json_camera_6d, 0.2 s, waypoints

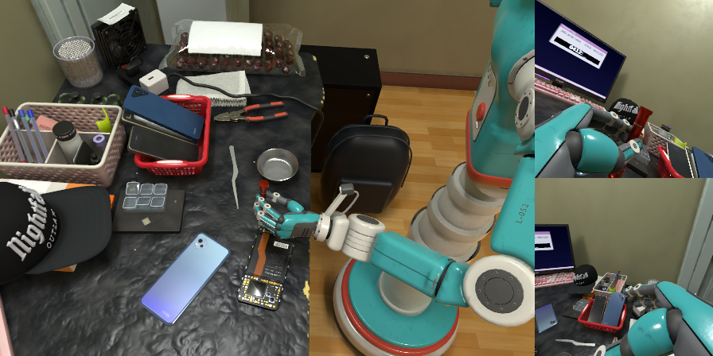R 60 -373 645, -18 98 2, -98 -18 4, 63, tips 10 -8 81, 14 69 82, 3 70 83, -8 70 80, -19 69 68. L -3 31 636, -69 -59 42, 69 -36 63, 6, tips 12 -25 81, 13 -42 84, 2 -40 83, -9 -39 81, -14 -26 40. Camera 632, 2 -60 -80
{"right": {"position": [0.060, -0.373, 0.645], "rotation": [-0.047, 0.009, -0.999, -0.983, -0.179, 0.045], "gripper": 0.063, "thumb": [0.010, -0.008, 0.081], "index": [0.014, 0.069, 0.082], "middle": [0.003, 0.070, 0.083], "ring": [-0.008, 0.070, 0.080], "little": [-0.019, 0.069, 0.068]}, "left": {"position": [-0.003, 0.031, 0.636], "rotation": [0.218, -0.723, -0.655, 0.687, -0.363, 0.629], "gripper": 0.006, "thumb": [0.012, -0.025, 0.081], "index": [0.013, -0.042, 0.084], "middle": [0.002, -0.040, 0.083], "ring": [-0.009, -0.039, 0.081], "little": [-0.014, -0.026, 0.040]}}

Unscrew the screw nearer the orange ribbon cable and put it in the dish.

{"right": {"position": [0.060, -0.373, 0.645], "rotation": [-0.046, 0.009, -0.999, -0.983, -0.180, 0.044], "gripper": 0.063, "thumb": [0.010, -0.008, 0.081], "index": [0.014, 0.069, 0.082], "middle": [0.003, 0.070, 0.083], "ring": [-0.008, 0.070, 0.080], "little": [-0.019, 0.069, 0.068]}, "left": {"position": [-0.004, 0.034, 0.636], "rotation": [0.264, -0.669, -0.695, 0.868, -0.150, 0.473], "gripper": 0.000, "thumb": [0.011, -0.039, 0.075], "index": [0.013, -0.032, 0.081], "middle": [0.003, -0.035, 0.081], "ring": [-0.008, -0.038, 0.080], "little": [-0.014, -0.026, 0.040]}}
